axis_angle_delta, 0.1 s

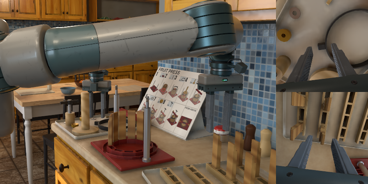R 695 -253 156, 0 0 -100, -97 25 0, 46. L 597 433 54, 0 0 -100, 70 -71 0, 46. Base. Camera -26 -955 443, 51 84 -18, 85 -52 1

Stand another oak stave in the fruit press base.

right position: 0.0 0.0 -3.1; rotation: -0.05 0.05 -1.00 1.0
left position: 0.0 0.0 0.0
base: 0.0 0.0 0.0
